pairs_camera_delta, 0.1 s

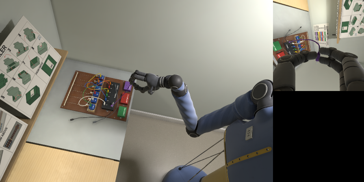R -26 -49 1270, -88 0 48, -34 -70 -63, 4, tips 0 -15 159, 15 11 160, -15 12 160. Base. Camera 1557, 12 -54 -83

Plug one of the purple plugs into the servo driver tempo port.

position x=-22 y=+47 z=-23 rotation rx=-1.7 ry=-1.2 rz=-4.3 grip=-4 thumb thumb_x=+0 thumb_y=+7 thumb_z=-4 index index_x=+0 index_y=-4 index_z=-3 middle middle_x=+0 middle_y=-6 middle_z=-3 | base forward=+0 left=+0 turn_left=+0.0
